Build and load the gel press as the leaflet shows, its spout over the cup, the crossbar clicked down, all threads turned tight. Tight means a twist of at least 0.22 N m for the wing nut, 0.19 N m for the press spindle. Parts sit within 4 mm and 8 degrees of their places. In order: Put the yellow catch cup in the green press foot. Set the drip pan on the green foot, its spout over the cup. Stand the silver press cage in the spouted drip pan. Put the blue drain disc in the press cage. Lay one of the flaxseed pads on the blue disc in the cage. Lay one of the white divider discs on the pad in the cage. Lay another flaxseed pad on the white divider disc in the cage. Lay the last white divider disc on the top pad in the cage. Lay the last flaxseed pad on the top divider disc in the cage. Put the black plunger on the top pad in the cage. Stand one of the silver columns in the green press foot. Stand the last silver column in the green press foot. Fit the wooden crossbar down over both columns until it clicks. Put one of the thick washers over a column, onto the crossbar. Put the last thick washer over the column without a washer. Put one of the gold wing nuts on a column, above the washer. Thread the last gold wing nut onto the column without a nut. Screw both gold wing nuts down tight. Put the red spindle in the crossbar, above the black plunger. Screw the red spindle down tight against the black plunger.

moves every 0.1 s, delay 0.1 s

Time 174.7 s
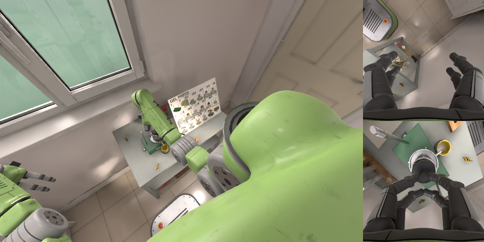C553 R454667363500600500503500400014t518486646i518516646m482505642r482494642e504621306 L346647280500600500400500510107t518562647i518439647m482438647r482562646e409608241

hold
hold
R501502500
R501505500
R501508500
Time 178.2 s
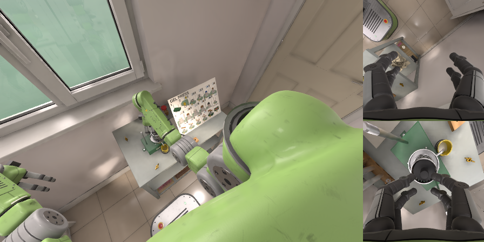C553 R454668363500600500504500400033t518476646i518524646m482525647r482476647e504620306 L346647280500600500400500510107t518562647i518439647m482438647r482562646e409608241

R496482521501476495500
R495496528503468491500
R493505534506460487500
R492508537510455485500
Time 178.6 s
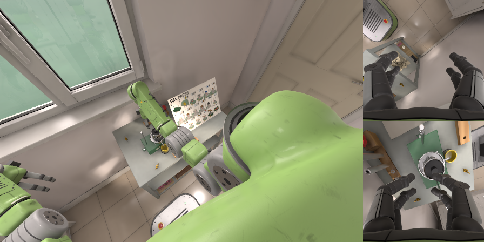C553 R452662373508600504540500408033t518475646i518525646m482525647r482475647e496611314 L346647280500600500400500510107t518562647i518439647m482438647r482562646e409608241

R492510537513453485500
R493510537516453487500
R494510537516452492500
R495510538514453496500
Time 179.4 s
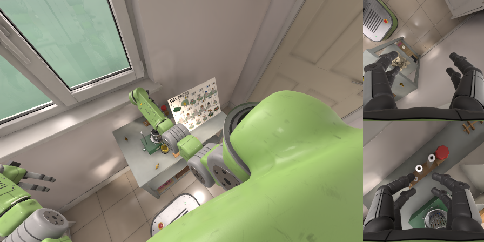C553 R446670405497590543599499510033t518475646i518525646m482525647r482475647e497614318 L346647280500600500400500510107t518562647i518439647m482438647r482562646e409608241

R500509508501489502500
hold
hold
R501499499
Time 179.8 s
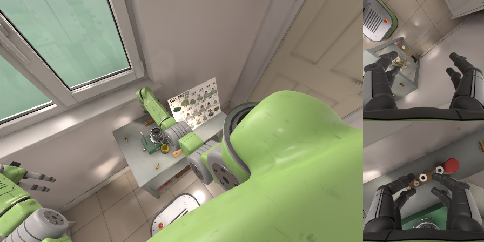C553 R446673408489590543597500524033t518475646i518525646m482525647r482475647e499615318 L346647280500600500400500510107t518562647i518439647m482438647r482562646e409608240

R501501499
R501506499
R501513498
R501520498
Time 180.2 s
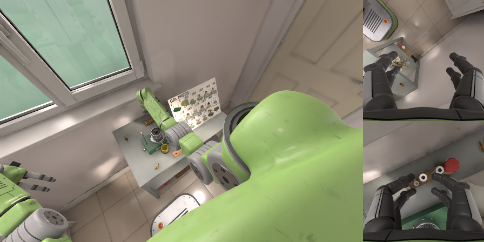C553 R446676408489590543597500524033t518475646i518525646m482525647r482475647e499616318 L346647280500600500400500510107t518562647i518439647m482438647r482562646e409608241

R501525499500500500500
R501527499
R501525499
R501520499500500500500
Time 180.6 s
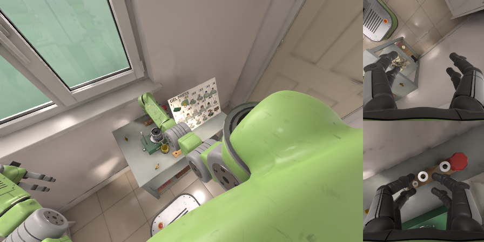C553 R446687407490590543597500524033t518475646i518525646m482525647r482475647e498617319 L346647280500600500400500510107t518562647i518439647m482438647r482562646e409608241

R501514499
R501506499
hold
hold
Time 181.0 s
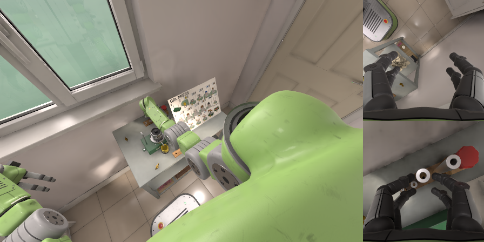C553 R446691407490590542597500524033t518475646i518525646m482525647r482475647e498617320 L346647280500600500400500510107t518562647i518439647m482438647r482562646e409608240

hold
hold
Rt500505500i500495500m500495500r500505500
Rt500511500i500489500m500489500r500511500
R501500500t500502499i500496499m500496499r500504499
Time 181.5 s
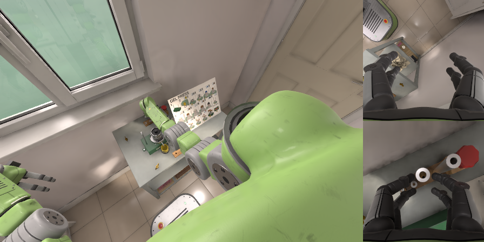C553 R446691407490590543597500524029t518478646i518523646m482523647r482477647e498617320 L346647280500600500400500510107t518562647i518439647m482438647r482562646e409608241

R501501499t500506498i500490497m500490497r500510497
Rt500503500i500497500m500497500r500503500
Rt500502501
Rt500498501i500502501m500501501r500498501
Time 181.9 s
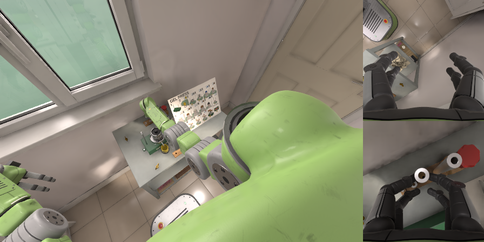C553 R446691407490590543597500524016t518484646i518516646m482515645r482485646e497617320 L346647280500600500400500510107t518562647i518439647m482438647r482562646e409608241

Rt500501499i500496498m500498499r500503499
Rt500505498i500491497m500492497r500508497
R501499500t500510496i500486495m500487495r500513495
R501493500t500509497i500488496m500490496
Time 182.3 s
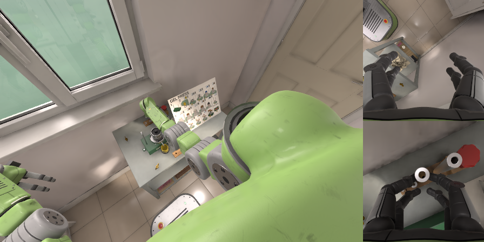C553 R446691407490590542597500524015t518484646i518514645m482511644r482489644e497617320 L346647280500600500400500510107t518562647i518439647m482438647r482562646e409608240

R501484499m500494498r500506498
R502470497500502500500
R505458494500504500500
R508454490500509500500
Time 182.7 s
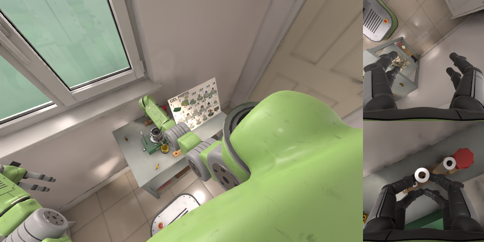C553 R446683407490590543598500522014t518484646i518514646m482507643r482494643e499617318 L346647280500600500400500510107t518562647i518439647m482438647r482562646e409608240

R511461485500514500500
R513468482500517500500
R513472481500518500500
R514474481500518500500
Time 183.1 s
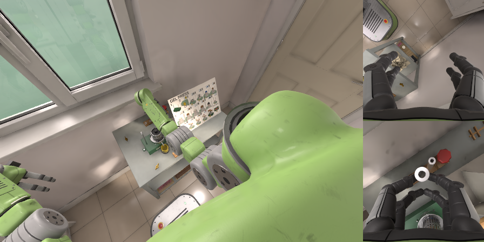C553 R451667400499590544600501500014t518484646i518514646m482507643r482494643e500617313 L346647280500600500400500510107t518562647i518439647m482438647r482562646e409608241

R514474481499518499500
R514474481499518499500
R514473481500518500500
R514475481500518500500
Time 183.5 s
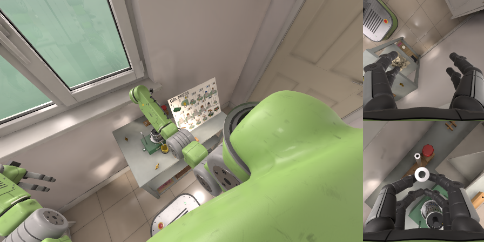C553 R456658394509590543598501478014t518484646i518514646m482507643r482494643e501616309 L346647280500600500400500510107t518562647i518439647m482438647r482562646e409608241

R514475481499518499500
R514474481499519499500
R514474482500519499500
R514476482500518500500
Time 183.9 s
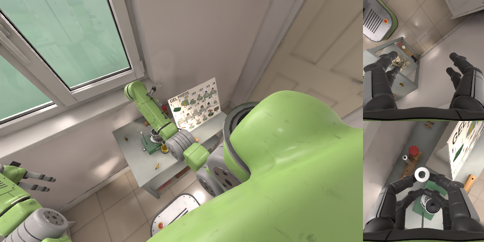C553 R462648386519590539589501455014t518484646i518514646m482507643r482494643e501612307 L346647280500600500400500510107t518562647i518439647m482438647r482562646e409608241

R514478481499518500500
R515482481499518499500
R515488482499518499500
R514495483500517499500
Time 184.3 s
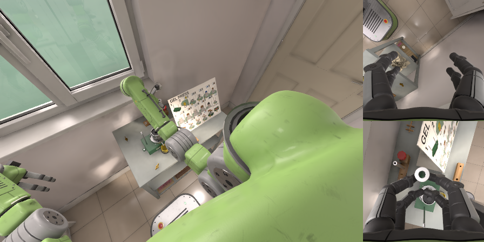C553 R468640379528590533575501434014t518484646i518514646m482507643r482494643e501607305 L346647280500600500400500510107t518562647i518439647m482438647r482562646e409608241

R513500484500516499500
R510502488499512500500
R505500494499506500500
hold
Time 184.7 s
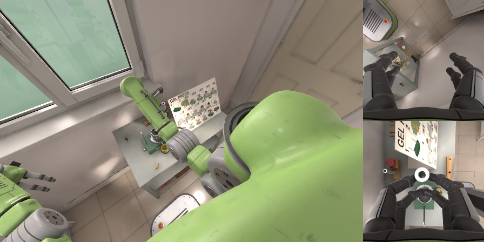C553 R472639373534590527561500421014t518484646i518514646m482507643r482494643e502606304 L346647280500600500400500510107t518562647i518439647m482438647r482562646e409608241

hold
hold
R501503499
R501506498
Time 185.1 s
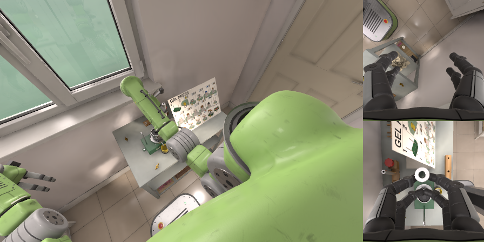C553 R472640373535590526561500421014t518484646i518514646m482507643r482494643e502606304 L346647280500600500400500510107t518562647i518439647m482438647r482562646e409608241

R501507498
R501505499
R501505499
R501504499
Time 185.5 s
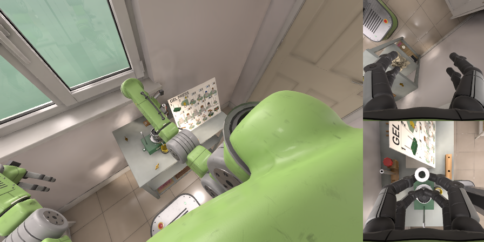C553 R472642373535590526561500421014t518484646i518514646m482507643r482494643e502608303 L346647280500600500400500510107t518562647i518439647m482438647r482562646e409608241

hold
hold
hold
hold
R501504499
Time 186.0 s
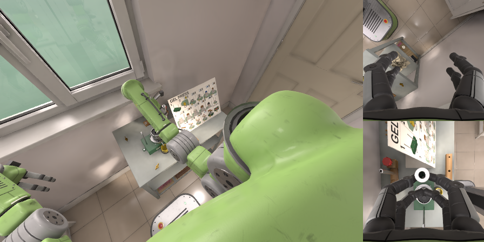C553 R472643373535590526561500421014t518484646i518514646m482507643r482494643e503608303 L346647280500600500400500510107t518562647i518439647m482438647r482562646e409608241

R501511499
R501518499
R501524500501500500500
R502537499
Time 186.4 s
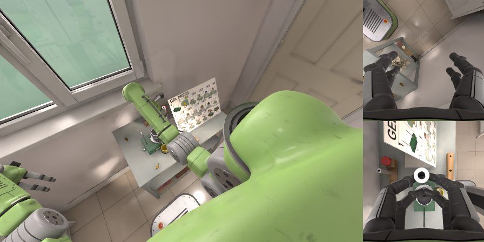C553 R472652373535590527561500421014t518484646i518514646m482507643r482494643e503613303 L346647280500600500400500510107t518562647i518439647m482438647r482562646e409608241

R502546500
R501549500
R501547499
R501539499
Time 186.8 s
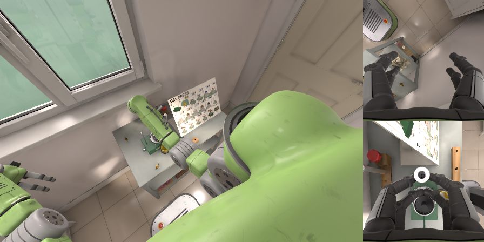C553 R472669373535590527561500420014t518485646i518514646m482507643r482494643e504622301 L346647280500600500400500510107t518562647i518439647m482438647r482562646e409608241

R501530499
R500520499
R501515499
R501510499
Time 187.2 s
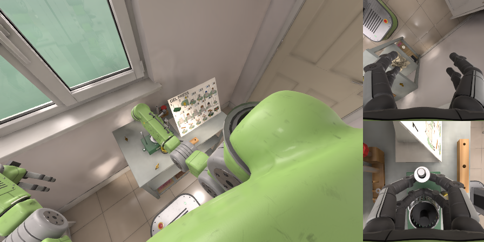C553 R472680373535590527561500421014t518484646i518514646m482507643r482494643e505626301 L346647280500600500400500510107t518562647i518439647m482438647r482562646e409608241

R501506500
hold
R501500499
hold
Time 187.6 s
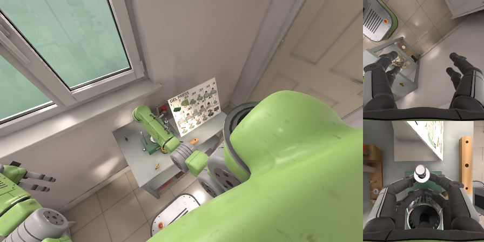C553 R472682373535590527561500421014t518484646i518514646m482507643r482494643e505627301 L346647280500600500400500510107t518562647i518439647m482438647r482562646e409608241

hold
Rt500506498i500491497m500497499r500503499
R501498500t500502500i500497499m500499500r500501500
Rt500499500i500501500m500501500r500499500
R501497499t500499500i500501500m500501500r500499500
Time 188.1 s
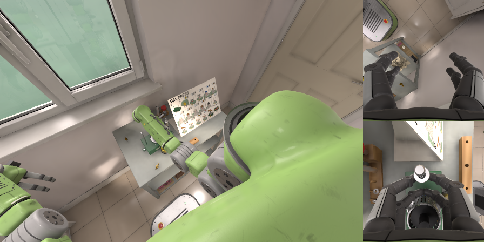C553 R472681373535590527561500421017t518483646i518516646m482507644r482493644e505627301 L346647280500600500400500510107t518562647i518439647m482438647r482562646e409608241

R501498499t500498500i500502500m500502500r500498500
Rt500498500i500502500m500503500r500497500
Rt500495500i500505500m500508501r500492501
Ri500505500m500511502r500489502
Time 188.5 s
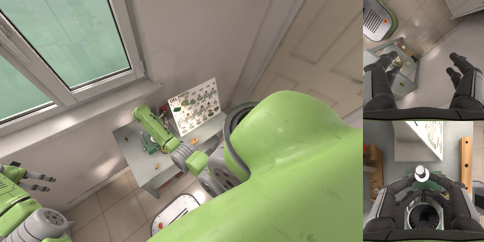C553 R472681373535590527561500421022t518480646i518518646m482511644r482490644e505627301 L346647280500600500400500510107t518562647i518439647m482438647r482562646e409608241

Ri500505500m500510502r500489502
Rm500508502r500492502
R501493499t500498500i500504500m500507501r500493501
R501483499m500505501
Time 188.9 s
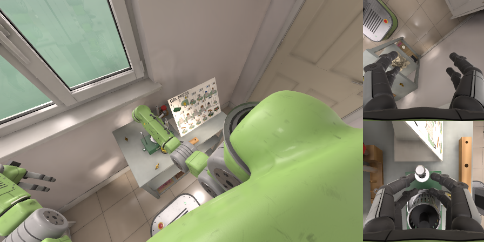C553 R472679373535590527561500421031t518477646i518524646m482523646r482477646e505626301 L346647280500600500400500510107t518562647i518439647m482438647r482562646e409608241

R501467500
R501451500
R496443502499497500500
R490446506499491500500
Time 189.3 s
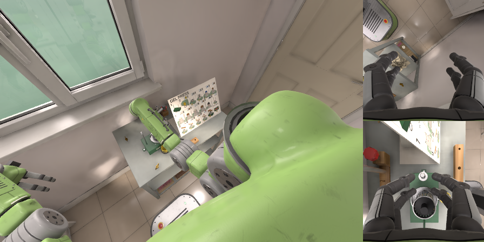C553 R471663373534590527562500422033t518476646i518525646m482524647r482476646e504620302 L346647280500600500400500510107t518562647i518439647m482438647r482562646e409608241

R482458513499484501500
R476475519498478501500
R473495527498473501500
R474514535498469501500
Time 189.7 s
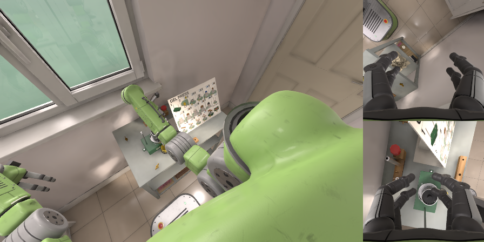C553 R461652381524591534582499443033t518476646i518525646m482524647r482475646e499614307 L346647280500600500400500510107t518562647i518439647m482438647r482562646e409608241

R478527543498465502500
R483533549499462502500
R492533552500462502500
R500532550501464502500
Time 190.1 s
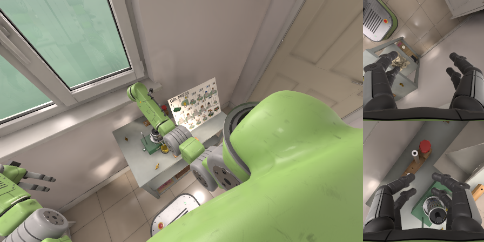C553 R453664400505592538599498490033t518476646i518525646m482525647r482475646e498615316 L346647280500600500400500510107t518562647i518439647m482438647r482562646e409608241

R506527542501470502500
R507521531501478502500
R506513519501487502500
R504506507
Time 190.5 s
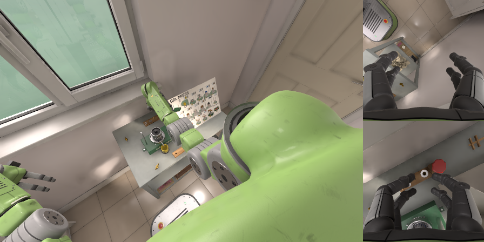C553 R454673414492592537597500523033t518476646i518525646m482525647r482475646e501613324 L346647279500600500400500510107t518562647i518439647m482438647r482562646e409608240

hold
hold
hold
hold
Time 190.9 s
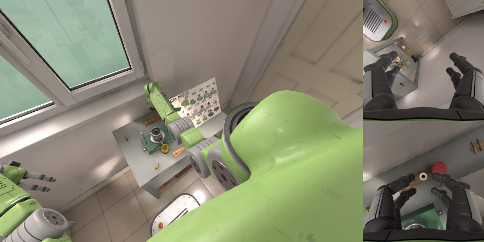C553 R455673414491592538597500523033t518476646i518525646m482525647r482475646e501614324 L346647280500600500400500510107t518562647i518439647m482438647r482562646e409608241

hold
R501501499
hold
hold
hold
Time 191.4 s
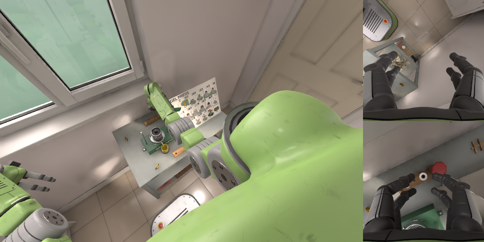C553 R455674414491592538597500523033t518476646i518525646m482525647r482475646e501614324 L346647280500600500400500510107t518562647i518439647m482438647r482562646e409608240

R501504499
R501511499
R501520499500499500500
R501524499
R501526499
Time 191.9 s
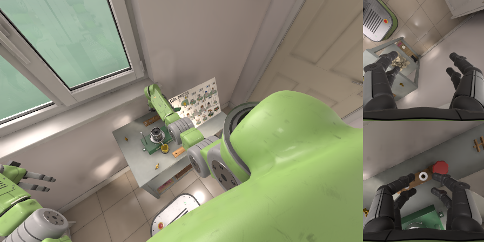C553 R455680414490592538597500524033t518476646i518525646m482525647r482475646e501615325 L346647280500600500400500510107t518562647i518439647m482438647r482562646e409608241

R501524499
R501519499
R501513499
R501506499
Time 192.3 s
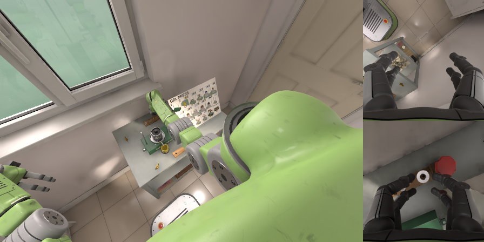C553 R455689414490592538597500524033t518476646i518525646m482525647r482475646e500615326 L346647280500600500400500510107t518562647i518439647m482438647r482562646e409608240

hold
hold
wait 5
Rt500505500i500495500m500494500r500505500
R501500499t500511500i500490500m500489500r500510500
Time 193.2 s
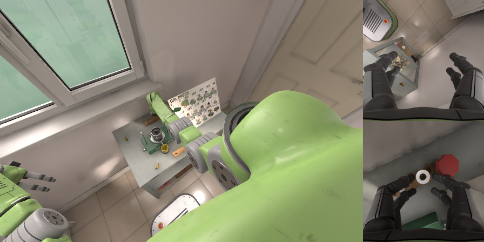C553 R455690414490592538597500524032t518477646i518524646m482524647r482476646e500616326 L346647280500600500400500510107t518562647i518439647m482438647r482562646e409608240

Rt500505500i500495500m500495500r500505500
R501501499t500504499i500494499m500494498r500506499
Rt500507497i500489496m500489496r500511496
Rt500510496i500486495m500486495r500514495
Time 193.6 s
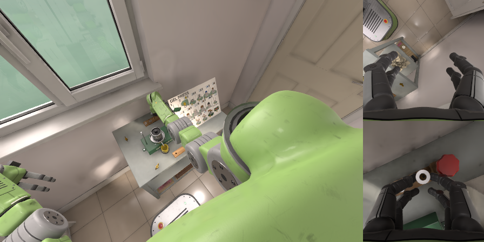C553 R455691414490592538597500524018t518484646i518517646m482516646r482483646e500615326 L346647280500600500400500510107t518562647i518439647m482438647r482562646e409608240

Rt500508497
hold
R501496499t500508497r500503499
R501487499m500497499
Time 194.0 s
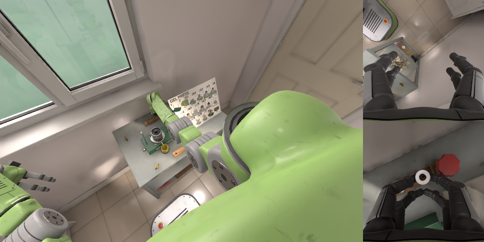C553 R455691414490592538597500524014t518485645i518515645m482506643r482493642e500616326 L346647280500600500400500510107t518562647i518439647m482438647r482562646e409608240

R501476498
R500462492
R499454483
R496455471500501499500
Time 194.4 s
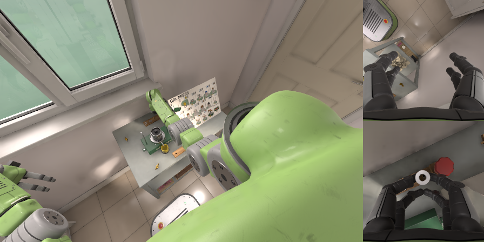C553 R454680412490592538597500524014t518485645i518515645m482506643r482493643e502617321 L346647279500600500400500510107t518562647i518439647m482438647r482562646e409608240

R494462460
R492467454
R492469452
R492470452
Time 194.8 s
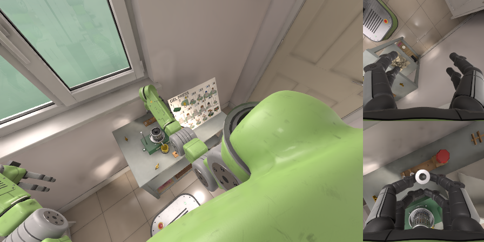C553 R452665397491592539597500524014t518485645i518515645m482506643r482493643e504620310 L346647280500600500400500510107t518562647i518439647m482438647r482562646e409608241

R492470451
R492471451
R492471451
R492471452
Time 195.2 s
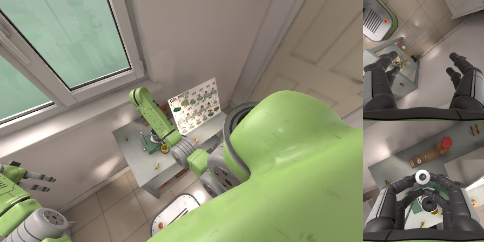C553 R448653377491592539597500524014t518485645i518515645m482506643r482493643e506620299 L346647280500600500400500510107t518562647i518439647m482438647r482562646e409608241

R492471451
R491473450
R492478450
R493487457
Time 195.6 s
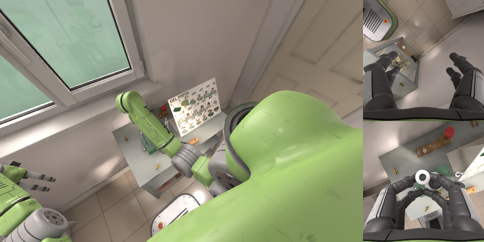C553 R445641357491592539597500523014t518485645i518515645m482506643r482493643e507618291 L346647280500600500400500510107t518562647i518439647m482438647r482562646e409608241

R495494466
R497498480
R500500492
hold
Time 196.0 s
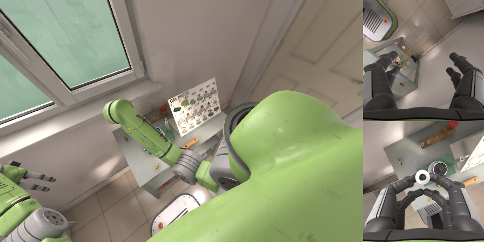C553 R443639346491592538597499523014t518485645i518515645m482506643r482493643e508617288 L346647280500600500400500510107t518562647i518439647m482438647r482562646e409608241

hold
hold
hold
R502503499
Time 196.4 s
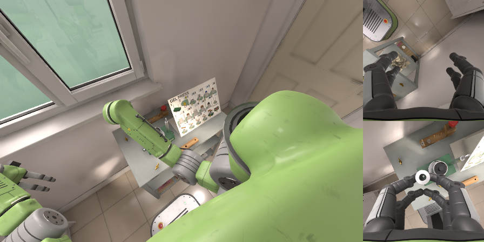C553 R443639346491592538597499523014t518485645i518515645m482506643r482493643e508617287 L346647280500600500400500510107t518562647i518439647m482438647r482562646e409608241

R502506500
R502507500
R501505500
R501504499
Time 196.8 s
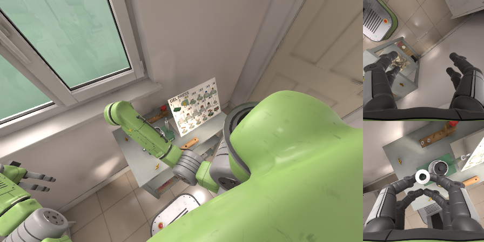C553 R443642346492592538597499523014t518485645i518515645m482506643r482493643e508618287 L346647280500600500400500510107t518562647i518439647m482438647r482562646e409608241

R501503499
hold
hold
R502500500
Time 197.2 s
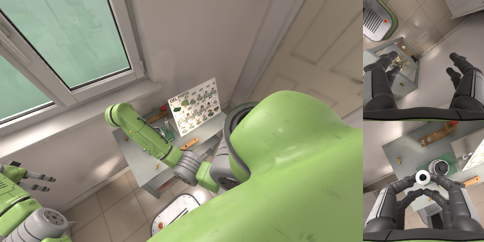C553 R443643346491592538597499524014t518485645i518515645m482506643r482493643e508619287 L346647280500600500400500510107t518562647i518439647m482438647r482562646e409608241

hold
hold
R501504500
R501510499
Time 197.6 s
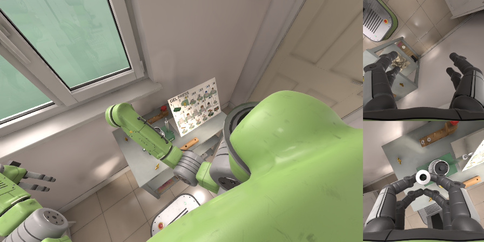C553 R443643346491592538597499524014t518485645i518515645m482506643r482493643e509619287 L346647280500600500400500510107t518562647i518439647m482438647r482562646e409608241

R502518499
R502524500
R502537499
R501548499
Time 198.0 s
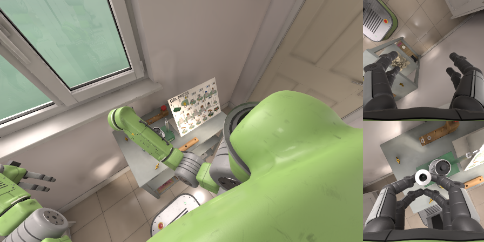C553 R443653346492592538597499523014t518485645i518515645m482506643r482493643e510624286 L346647280500600500400500510107t518562647i518439647m482438647r482562646e409608241

R501550500
R502548500
R502539499
R502530499
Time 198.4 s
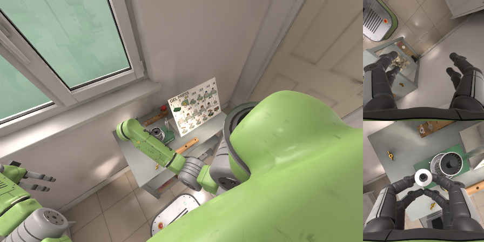C553 R443673346492592538597499523014t518485646i518515645m482506643r482493643e514631284 L346647280500600500400500510107t518562647i518439647m482438647r482562646e409608241

R501521499
R502516500
R501511500
R501506500
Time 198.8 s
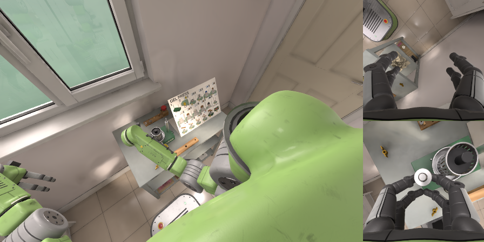C553 R443680346492592538597499523014t518485646i518515645m482506643r482493643e515633284 L346647280500600500400500510107t518562647i518439647m482438647r482562646e409608241

R501502499
R502500499
hold
hold
